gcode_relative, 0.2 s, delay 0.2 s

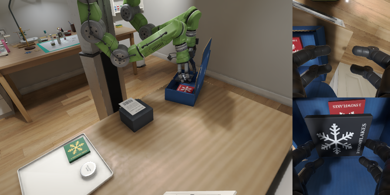R 492 -9 111, 34 -2 -94, 2 100 -1, 86, tips 18 -53 146, 18 49 146, -18 42 146, -18 -41 145. L 435 181 123, 1 0 -100, 3 100 0, 33, tips 19 24 130, 18 -24 130, -18 -24 130, -18 24 130. Base. Camera 666 -798 554, -40 70 -59, 89 46 -6

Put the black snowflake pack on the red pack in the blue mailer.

T1 G91 G1 X-0.9 Y0.5 Z-28.8 A0.0 B0.0 C0.0 S70.4
T2 G91 G1 X0.0 Y0.0 Z0.0 A0.0 B0.0 C0.0 S32.8
